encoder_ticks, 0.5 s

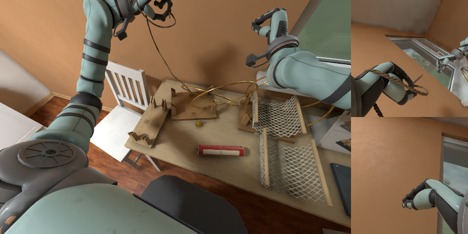R joints 86 49 -71 101 143 57 -68, 643 -7 1186, 75 57 -34, 47 -10 88, 0, tips 12 36 105, 18 43 106, 4 40 105. L joints 46 50 10 96 123 -65 -18, 564 247 1223, 52 -67 -53, -27 47 -84, 0, tips 15 -33 91, 16 -43 92, 5 -38 53. Torso joints 240. Base. Head 24 49. Camera 131 33 1354, 50 27 -82, 40 -91 -5
3032,2607,1236,3202,3671,2693,1271,0,12,36,105,18,43,106,4,40,105,2574,2619,2158,3143,3449,1313,1846,0,15,-33,91,16,-43,92,5,-38,53,240,0,0,2048,2319,2603

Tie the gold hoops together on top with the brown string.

3032,2607,1236,3202,3672,2692,1272,0,13,38,104,17,41,105,3,42,105,2576,2617,2156,3144,3446,1315,1847,0,16,-42,86,18,-36,88,5,-38,53,240,0,0,2048,2319,2603
